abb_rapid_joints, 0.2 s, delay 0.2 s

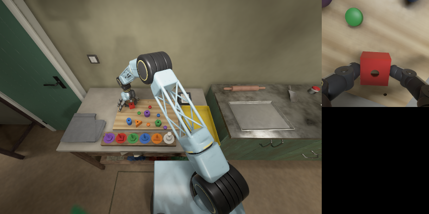R joints -30 59 10 75 -12 47 -69, 722 470 76, 0 0 -100, -37 93 0, 44, tips 0 -35 176, 30 111 168, 0 32 178, -30 111 168. Torso joints 629. Base. Camera 16 203 924, 62 0 -78, 0 -100 0
MoveAbsJ [-29.5,59.3,10.1,74.8,-12.0,47.0,-69.0], vmax, fine, tool0;
g_MoveTo 43.9;
Set_thumb [0.0,-35.5,175.7];
Set_index [30.3,110.9,167.6];
Set_middle [0.0,31.7,177.9];
Set_ring [-30.3,110.7,167.9];
Set_torso [629.3];
Set_base [0.0,0.0,0.0];

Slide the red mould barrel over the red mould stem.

MoveAbsJ [-32.0,50.0,9.6,83.2,-10.1,47.9,-62.7], vmax, fine, tool0;
g_MoveTo 28.9;
Set_thumb [0.0,-23.1,172.8];
Set_index [30.3,97.9,175.1];
Set_middle [0.0,13.6,172.9];
Set_ring [-30.3,98.2,174.9];
